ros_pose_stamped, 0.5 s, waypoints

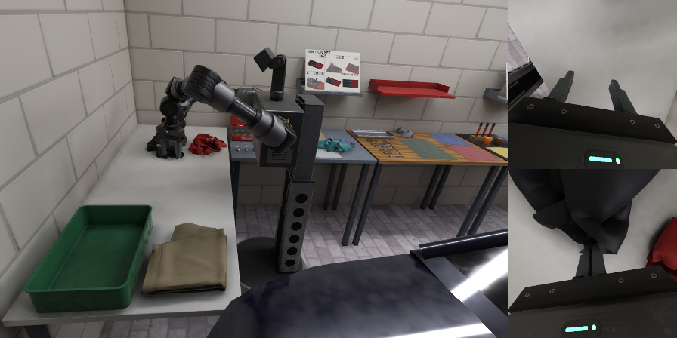R 550 -342 814, 0 0 -100, -54 -84 0, 3. L 516 148 1062, 0 0 -100, 90 -44 0, 65. Base. Camera 334 1353 1626, -13 -88 -46, -99 11 7
right_pose: {position: {x: 0.5502, y: -0.3416, z: 0.8140}, orientation: {x: 0.960, y: -0.279, z: 0.002, w: 0.000}}
right_gripper: {position: 0.0030}
left_pose: {position: {x: 0.5164, y: 0.1483, z: 1.0617}, orientation: {x: -0.849, y: -0.529, z: -0.002, w: 0.000}}
left_gripper: {position: 0.0649}
base: {forward: 0.0000, left: 0.0000, turn_left: 0.000}

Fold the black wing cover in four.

right_pose: {position: {x: 0.5509, y: -0.3423, z: 0.8199}, orientation: {x: 0.960, y: -0.280, z: 0.001, w: 0.001}}
right_gripper: {position: 0.0033}
left_pose: {position: {x: 0.5163, y: 0.1482, z: 1.0619}, orientation: {x: -0.849, y: -0.529, z: -0.002, w: 0.000}}
base: {forward: 0.0001, left: 0.0000, turn_left: 0.000}
